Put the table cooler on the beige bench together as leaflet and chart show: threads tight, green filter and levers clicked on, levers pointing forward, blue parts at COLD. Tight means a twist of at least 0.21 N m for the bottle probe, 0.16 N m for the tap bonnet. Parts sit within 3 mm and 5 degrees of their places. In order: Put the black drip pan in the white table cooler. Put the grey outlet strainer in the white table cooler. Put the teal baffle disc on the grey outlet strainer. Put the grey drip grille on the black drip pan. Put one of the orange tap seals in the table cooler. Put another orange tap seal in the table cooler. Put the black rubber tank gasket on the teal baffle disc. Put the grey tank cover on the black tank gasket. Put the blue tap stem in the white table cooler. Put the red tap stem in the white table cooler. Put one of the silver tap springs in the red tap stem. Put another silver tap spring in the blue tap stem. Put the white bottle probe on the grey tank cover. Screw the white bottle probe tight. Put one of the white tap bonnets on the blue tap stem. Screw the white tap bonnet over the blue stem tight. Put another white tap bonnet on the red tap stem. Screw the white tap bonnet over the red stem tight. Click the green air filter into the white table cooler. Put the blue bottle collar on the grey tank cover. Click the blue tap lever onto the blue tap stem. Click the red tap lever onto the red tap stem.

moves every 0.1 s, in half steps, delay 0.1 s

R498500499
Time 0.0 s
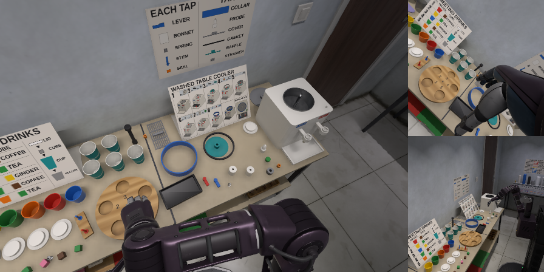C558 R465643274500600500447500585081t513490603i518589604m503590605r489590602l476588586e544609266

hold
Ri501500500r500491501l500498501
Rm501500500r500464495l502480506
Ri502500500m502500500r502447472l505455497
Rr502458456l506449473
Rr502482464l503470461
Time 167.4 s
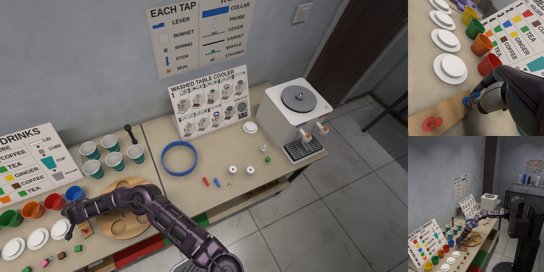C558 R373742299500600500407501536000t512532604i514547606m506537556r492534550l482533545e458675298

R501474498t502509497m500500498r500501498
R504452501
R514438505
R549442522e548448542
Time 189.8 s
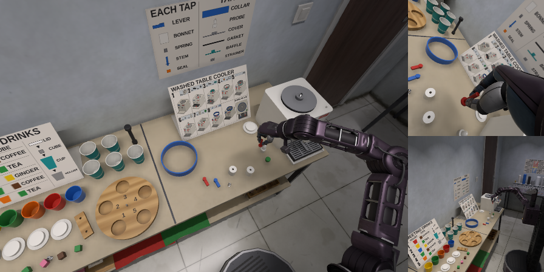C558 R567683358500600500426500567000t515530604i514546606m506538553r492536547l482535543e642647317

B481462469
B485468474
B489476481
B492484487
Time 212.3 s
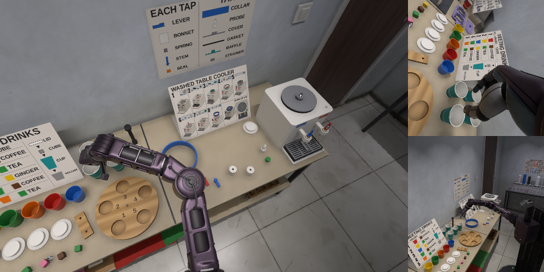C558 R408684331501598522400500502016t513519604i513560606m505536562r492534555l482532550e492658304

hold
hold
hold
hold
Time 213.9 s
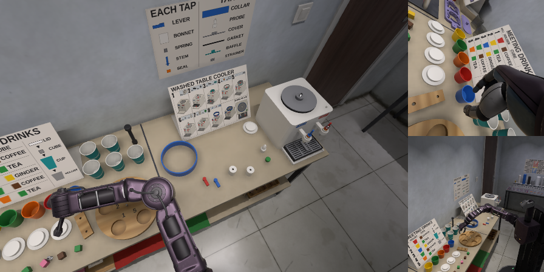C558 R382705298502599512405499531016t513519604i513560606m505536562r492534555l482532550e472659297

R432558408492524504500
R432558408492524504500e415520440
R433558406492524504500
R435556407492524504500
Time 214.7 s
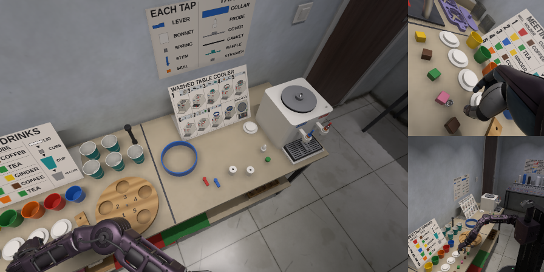C558 R356730263501600500419501558016t513519604i513560606m505536562r492534555l482532550e440671272

hold
hold
hold
hold
R499522502500502500500e496510495
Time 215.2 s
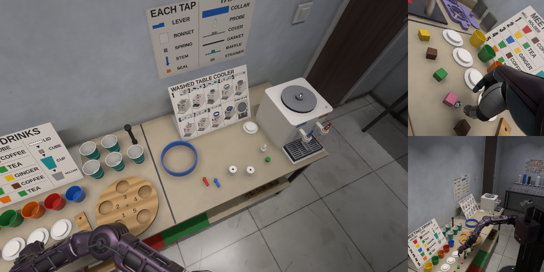C558 R355734262500600500419500559016t513519604i513560606m505536562r492534555l482532550e438675269

R498546503e496520489
R497558500
R500552497
R502538497
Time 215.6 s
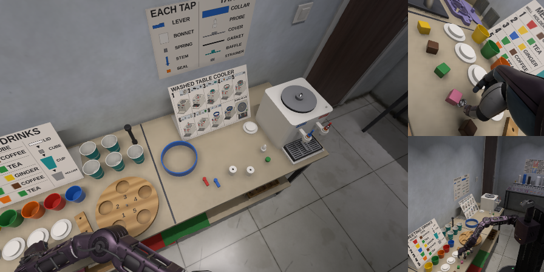C558 R354741262500600500420500560016t513519604i513560606m505536562r492534555l482532550e436678267

R501526498
R501512498
hold
hold
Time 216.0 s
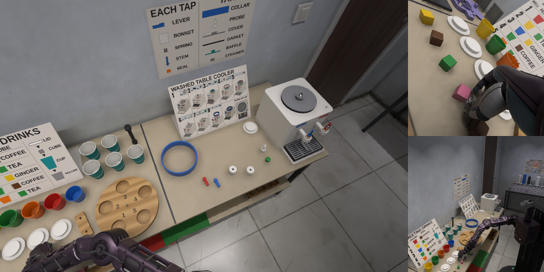C558 R355747262500600500420500560016t513519604i513560606m505536562r492534555l482532550e436682266

R501498498
hold
Rt500504500i500495500
hold
Ri500494500
Rt500503501i500494500
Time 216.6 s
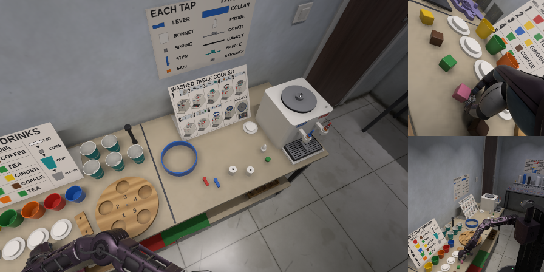C558 R355747262500600500420500560011t513522604i513556606m505536562r492534555l482532550e436682266

Rt500503501i500494500
Rt499504500i500494500
Rt500506500i501494500
Rt500503499i501496499
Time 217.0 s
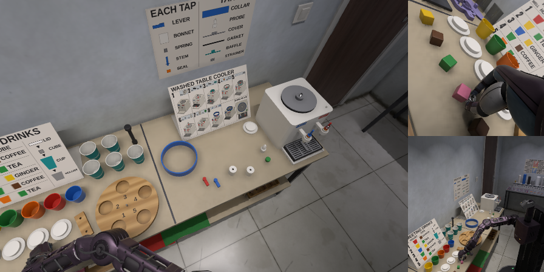C558 R355747262500600500420500560005t513525605i513550606m505536562r492534555l482532550e436682266

Rt501507498i501493497m500500499r500500499
Rt501508497m501500497r500500497l500500498
Rt501509498i501493498
Rt501508498m500500497l500500498
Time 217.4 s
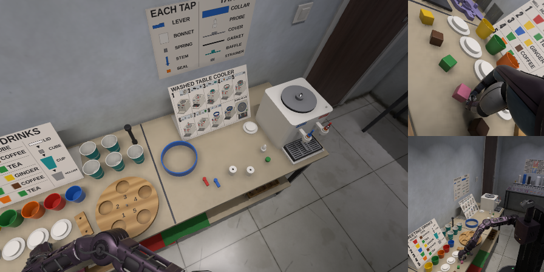C558 R355747262500600500420500560004t513526605i513549605m505536560r492534553l482533548e436682266

Rm500500497r500500498l500501498
hold
hold
R501490498m500501498r500501498l500501499
R501478498
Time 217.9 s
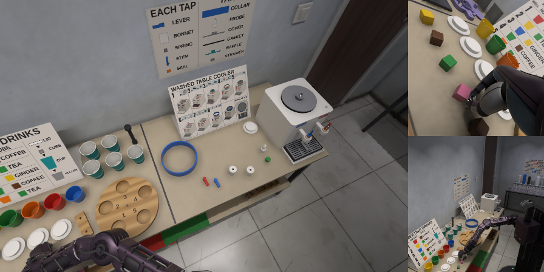C558 R355747262500600500420500560003t513527605i514549606m506536557r492534551l482533546e436682266

R501462498
R501448498
R501426498
R501408496
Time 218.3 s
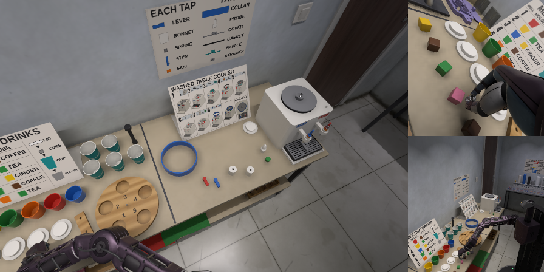C558 R355741262500600500420500560004t513527605i514549606m506537555r492535550l482534545e437678267

R501398496e506440505
R501402498
R501434498
hold
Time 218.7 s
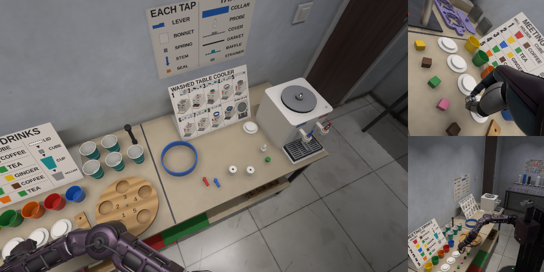C558 R355722262500600500420500560004t513527605i514549606m506537555r492535550l482534545e438667269

hold
hold
hold
B499498498
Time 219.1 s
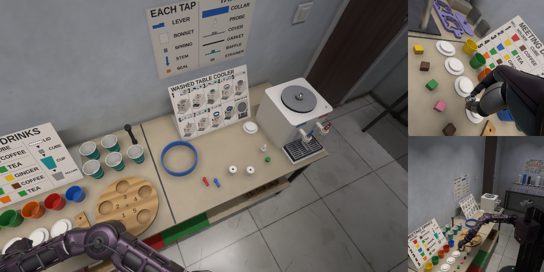C558 R354718262500600500420500560004t513527605i514549606m506537555r492535550l482534545e438666269

B495493491
R503498500 B490485480
B485477469
B481469460
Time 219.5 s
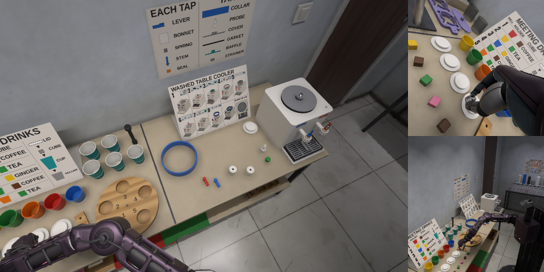C558 R359719268501600500422500562004t513527605i514549606m506537555r492535550l482534545e444666273

B476462451
B471457444
B468453438
B465450432
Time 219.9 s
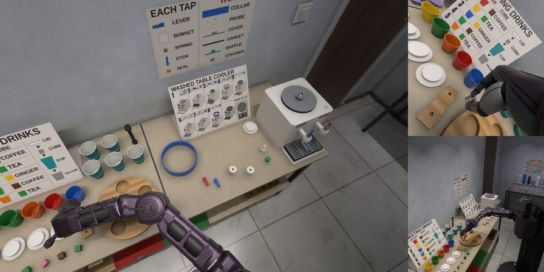C558 R389719300500600500431500573004t513527605i514549606m506537555r492535550l482534545e473666292

Rt502507498i501492497 B463447428
B462445426
B461445426
B461445426
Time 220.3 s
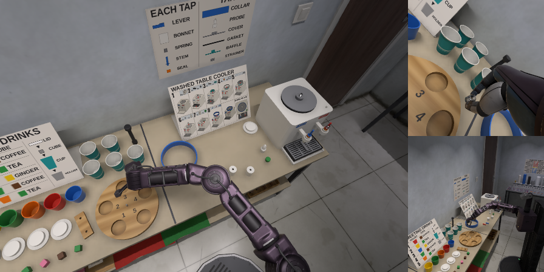C558 R441718338500600500449500586004t514526605i514548606m506537555r492535550l482534545e521666312

B463447429
B465449432
B468453438
B472459445
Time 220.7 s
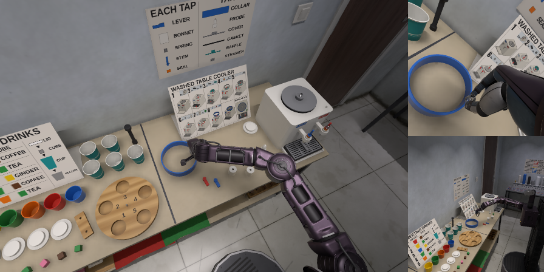C558 R501718364500600500469500595004t514526605i513548605m506537555r492535550l482534545e573666321

B476464452
B481470460
B486477470
B491485480
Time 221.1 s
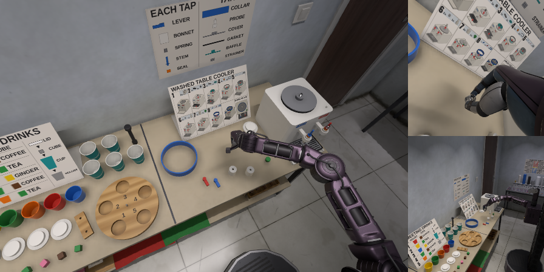C558 R544718373500600500484500599004t514526605i513548605m506537555r492535550l482534545e609666320

B495493491
hold
hold
hold
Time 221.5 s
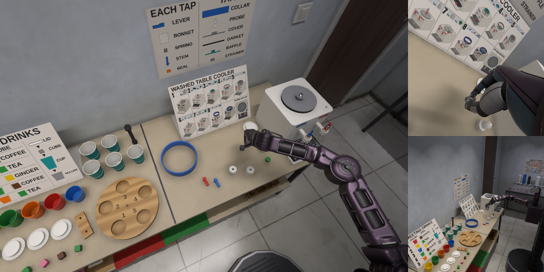C558 R555718375500600500487500599004t514526605i513548605m506537555r492535550l482534545e618666319

hold
hold
hold
hold
